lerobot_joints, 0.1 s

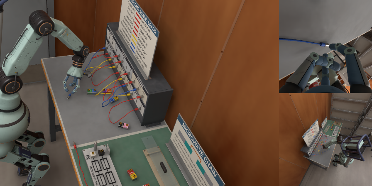R joints -15 16 116 -25 68 159, 303 -3 42, -34 -46 -82, -50 -65 57, 31, tips 0 28 102, 18 10 146, -18 10 146. Torso joints 218. Base. Camera -18 -1400 1418, 36 64 -68, 92 -36 16
{"j1.pos": -15.4, "j2.pos": 16.5, "j3.pos": 116.5, "j4.pos": -24.8, "j5.pos": 68.5, "j6.pos": 158.9, "grip.pos": 22, "thumb_x.pos": 0.0, "thumb_y.pos": 28.1, "thumb_z.pos": 102.4, "index_x.pos": 18.4, "index_y.pos": 10.1, "index_z.pos": 146.4, "middle_x.pos": -18.5, "middle_y.pos": 9.9, "middle_z.pos": 146.1, "t1.pos": 217.7, "forward.pos": 0.0, "left.pos": 0.0, "turn_left.pos": 0.0}

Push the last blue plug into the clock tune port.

{"j1.pos": -15.1, "j2.pos": 17.1, "j3.pos": 116.4, "j4.pos": -24.6, "j5.pos": 68.2, "j6.pos": 159.2, "grip.pos": 22, "thumb_x.pos": 0.0, "thumb_y.pos": 28.0, "thumb_z.pos": 102.4, "index_x.pos": 19.1, "index_y.pos": 10.2, "index_z.pos": 146.0, "middle_x.pos": -18.6, "middle_y.pos": 9.7, "middle_z.pos": 146.0, "t1.pos": 217.7, "forward.pos": -0.1, "left.pos": 0.0, "turn_left.pos": 0.0}
